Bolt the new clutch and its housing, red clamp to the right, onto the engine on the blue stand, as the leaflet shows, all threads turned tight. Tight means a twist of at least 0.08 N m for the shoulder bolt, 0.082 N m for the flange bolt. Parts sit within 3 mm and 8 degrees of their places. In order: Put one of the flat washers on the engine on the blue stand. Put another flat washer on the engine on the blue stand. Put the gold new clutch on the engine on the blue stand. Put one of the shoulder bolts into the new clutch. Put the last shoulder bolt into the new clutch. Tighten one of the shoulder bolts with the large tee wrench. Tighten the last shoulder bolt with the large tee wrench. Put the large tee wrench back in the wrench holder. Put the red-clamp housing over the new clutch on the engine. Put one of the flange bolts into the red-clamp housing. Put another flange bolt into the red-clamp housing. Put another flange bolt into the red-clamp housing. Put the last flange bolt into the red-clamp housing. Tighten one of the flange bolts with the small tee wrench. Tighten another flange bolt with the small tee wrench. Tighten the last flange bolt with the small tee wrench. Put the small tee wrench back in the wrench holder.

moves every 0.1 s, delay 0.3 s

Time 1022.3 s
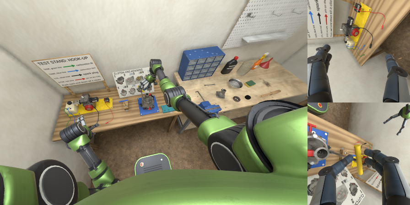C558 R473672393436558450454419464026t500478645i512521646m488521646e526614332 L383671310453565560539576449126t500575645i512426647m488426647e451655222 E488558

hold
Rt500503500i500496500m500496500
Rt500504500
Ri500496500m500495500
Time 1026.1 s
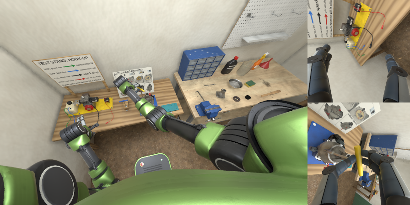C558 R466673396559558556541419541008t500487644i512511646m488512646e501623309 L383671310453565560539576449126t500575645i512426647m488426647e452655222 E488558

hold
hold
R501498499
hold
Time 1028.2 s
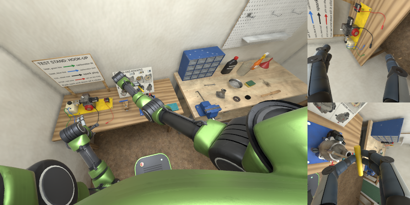C558 R467673397564560547549420536010t500486644i512512646m488513646e499618313 L383671310453565560539576449126t500575645i512426647m488426647e451655222 E488558

Rt500496500i500506500
Rt500497501
hold
R501499498t500499501
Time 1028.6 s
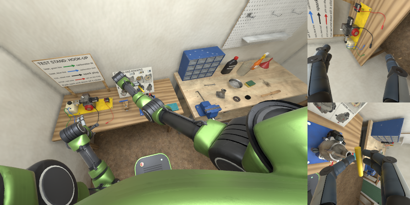C558 R467673397564561547549420536021t500480644i512518646m488518646e499618313 L383671310453565560539576449126t500575645i512426647m488426647e451655222 E488558

R498496497m500501500
R496493495
R493488493
R493484492500499500500
R495477493501496500500
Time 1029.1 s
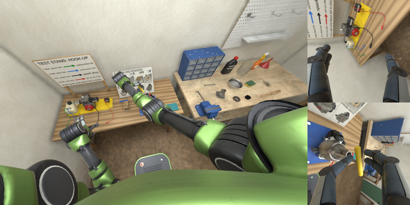C558 R467673397564561547549420536025t500478645i512521646m488520646e499618313 L383671310453565560539576449126t500575645i512426647m488426647e451655222 E488558

R498471494501493499500
R501471493501486499500
R504476492501478499500
R507485490501465499500
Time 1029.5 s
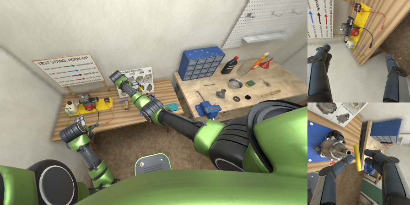C558 R464668395563560548548420537026t500478646i512521646m488521646e498619311 L383671310453565560539576449126t500575645i512426647m488426647e452655222 E488558

R509492488501454499500
R512497487500444499500
R515499488500439499500
R517500490501435500500
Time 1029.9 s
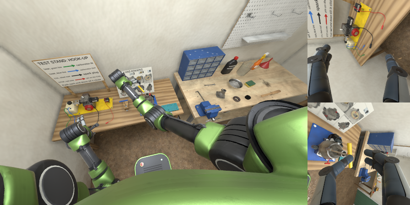C558 R464660393550560563538420546026t500478646i512521646m488521646e503628305 L384671310453565560539576449126t500575645i512426647m488426647e452655222 E488558

R518500493501434500500
R519499496501433500500
R519499499501433500500
R518499502501433500500
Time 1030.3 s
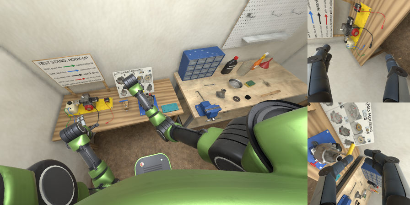C558 R467659390499560580500420560026t500478646i512521646m488521646e519643294 L383671310453565561539576449126t500575645i512426647m488426647e451655223 E488558

R516499505501433500500
R515499509501433500500
R513499512500433500500
R511499514500434500500
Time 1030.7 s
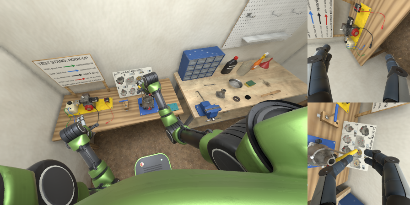C558 R471659389442559557458419542026t500478646i512521646m488521646e531647294 L383671311453565560539576449126t500575645i512426647m488426647e451655223 E488558

R508499514500436500500
R505502512501445500500
R503507508501457500500
R502515504501472500500
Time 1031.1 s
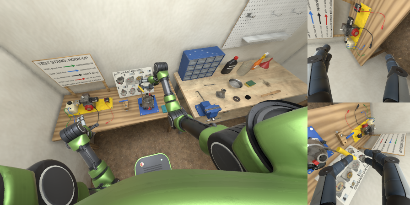C558 R475659392419559492442419495026t500478646i512521646m488521646e532631318 L383671310453565560539576449126t500575645i512426647m488426647e451655222 E488558

R501519500500484500500
R500522499500491499500
R499521498501495499500
R496518496501497500500
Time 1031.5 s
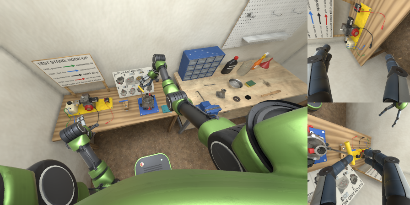C558 R477663395432558455452419468026t500478646i512521646m488521646e529617331 L383671310453565560539576449126t500575645i512426647m488426647e451655222 E488558

R494515494
R493510493
R494507494
hold
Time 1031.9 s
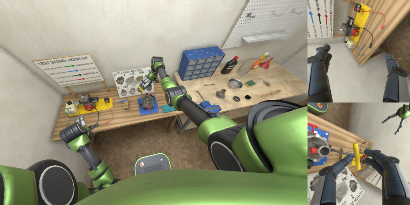C558 R476670394435558451454419465026t500478646i512521646m488521646e527614333 L383671310453565560539576449126t500575645i512426647m488426647e451655222 E488558

R499501497
hold
hold
hold
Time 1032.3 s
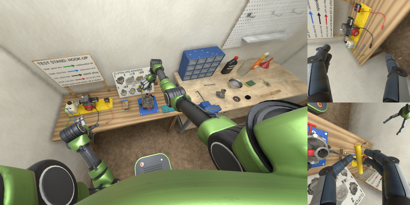C558 R474672393435558451454419464026t500478646i512521646m488521646e527615332 L383671310453565560539576449126t500575645i512426647m488426647e451655222 E488558

hold
hold
R500499497
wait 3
Rt500504500i500497500m500497500
